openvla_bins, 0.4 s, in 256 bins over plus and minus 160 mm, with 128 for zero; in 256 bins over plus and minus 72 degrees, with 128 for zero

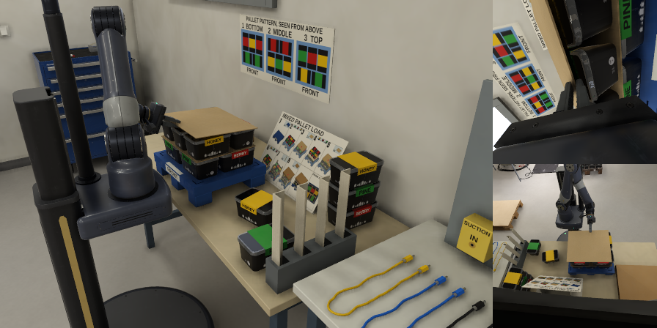R -281 -163 1613, 76 16 63, -35 92 18, 9. Base. Camera 841, -2 -90 -44

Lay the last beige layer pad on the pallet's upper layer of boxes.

121 124 137 128 127 128 0 128 128 128
